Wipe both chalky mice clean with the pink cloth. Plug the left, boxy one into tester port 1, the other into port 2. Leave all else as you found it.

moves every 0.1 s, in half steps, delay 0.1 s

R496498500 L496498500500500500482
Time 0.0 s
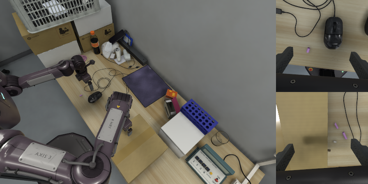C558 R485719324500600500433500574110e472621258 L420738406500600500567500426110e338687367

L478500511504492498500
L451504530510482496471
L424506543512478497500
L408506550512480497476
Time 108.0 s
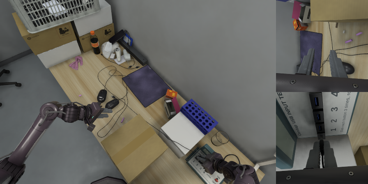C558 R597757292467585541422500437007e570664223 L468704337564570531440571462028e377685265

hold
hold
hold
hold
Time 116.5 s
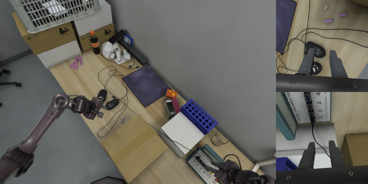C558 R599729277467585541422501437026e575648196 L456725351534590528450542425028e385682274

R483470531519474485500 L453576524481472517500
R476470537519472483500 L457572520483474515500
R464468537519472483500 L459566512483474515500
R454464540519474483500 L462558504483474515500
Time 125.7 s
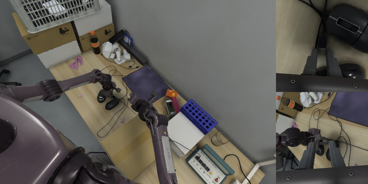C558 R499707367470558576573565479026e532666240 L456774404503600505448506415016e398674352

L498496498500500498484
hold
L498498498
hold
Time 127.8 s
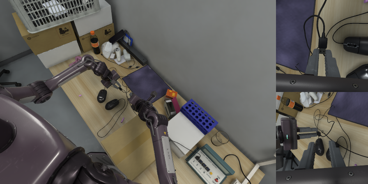C558 R499707367470558576573565479026e532666240 L478732397546589503425540447011e384678352

L547448468505524476500e510504492
L545454468505524476500
L541458466505526476500
L537460468505526476500
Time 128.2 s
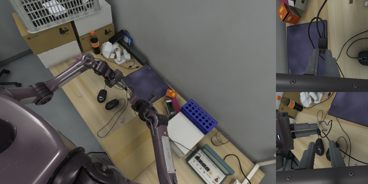C558 R499707367470558576573565479026e532666240 L488722390561579496425556463011e385679350

L533466469505524476500
L527474471505524476500
L519480473505524476500
L511486474503524476500
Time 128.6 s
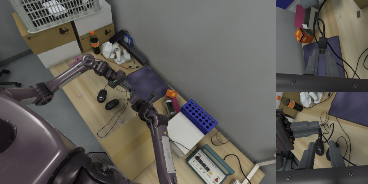C558 R499707367470558576573565479026e532666240 L494716385571569488430568477011e385679350

L503492478503524478500
L498498488503514486500
L498498496
hold
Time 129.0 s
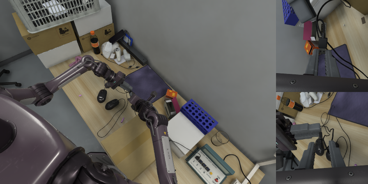C558 R499707367470558576573565479026e532666240 L496715382577560479437577488011e384680349

hold
hold
hold
hold
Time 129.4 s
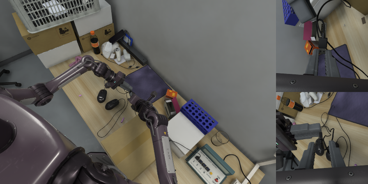C558 R499707367470558576573565479026e532666240 L496715381577560479437577488011e384680349

L498500500
hold
hold
L498498498
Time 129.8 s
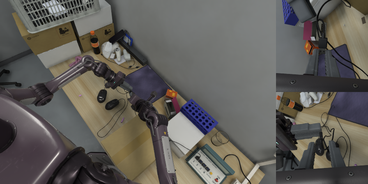C558 R499707367470558576573565479026e532666240 L496715382577560479437577488011e384680349

hold
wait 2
L494500504516502499500
L492502510530502497500
L490500512536502497500
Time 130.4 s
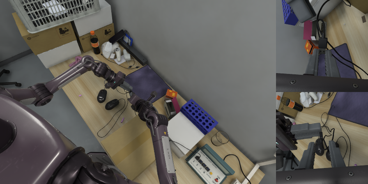C558 R499707367470558576573565479026e532666240 L495716382577561483437578494011e382680348

L488500511536502497500
L490500512536502495500e473512483
L490500510536502495500
L490498510536500497500
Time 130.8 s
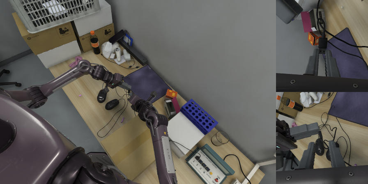C558 R499707367470558576573565479026e532666240 L494716385578562497439578514011e376682346

L490498512536500497500
L490498512536502495500
L490498512536502495500
L490498510534502497500
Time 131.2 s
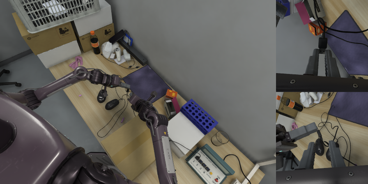C558 R499707367470558576573565479026e532666240 L491716388580558515441571539011e367684342

L490498510536502497500
L490498512536502495500
L490498512536500495500
L490498510536500497500
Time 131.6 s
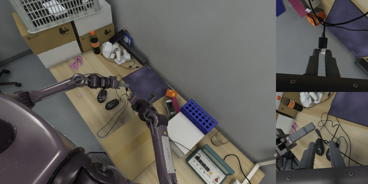C558 R499707367470558576573565479026e532666240 L490716390581552527443561555011e363683341

L490496510536502497500e487502487
L490496510536502495500
L490496510536502495500
L490496510536502497500
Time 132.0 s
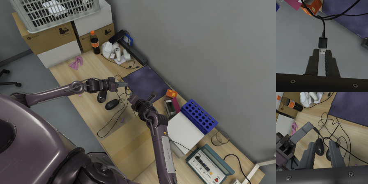C558 R499707367470558576573565479026e532666240 L488715393583539540445543572011e358683338

L490496508532500497500
L494498504520500497500
hold
hold
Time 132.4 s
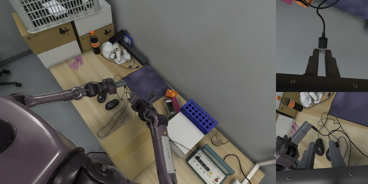C558 R499707367470558576573565479026e532666240 L486715394584529546447529579011e357683337

hold
hold
hold
hold
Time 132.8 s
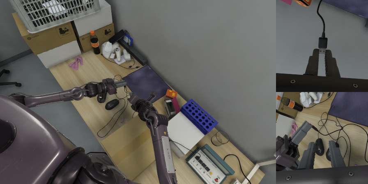C558 R499707367470558576573565479026e532666240 L486715394584529546447529580011e357683337

hold
hold
hold
L498498498498500502500
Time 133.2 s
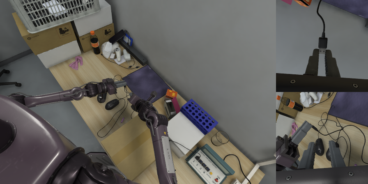C558 R499707367470558576573565479026e532666240 L487715394584529546447529579011e357683337

L502500494486500501500
L504500490472498503500
L506500488464498503500
L506500488464498503500
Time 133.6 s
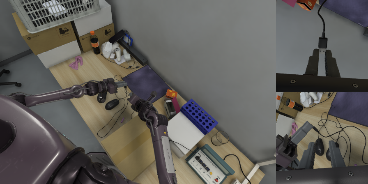C558 R499707367470558576573565479026e532666240 L488715393583538541445542573011e358683338

L506502488464498503500
L506500488464500503500
L506500488464500503500
L507502486464498505500
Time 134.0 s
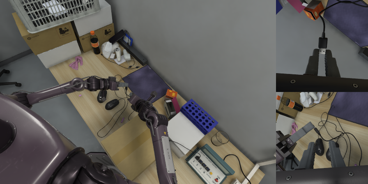C558 R499707367470558576573565479026e532666240 L489715391582548531444557560011e360683340

L507500486464498505500
L507498486464498503500
L507498486464498503500e536502507
L507498486464500503500
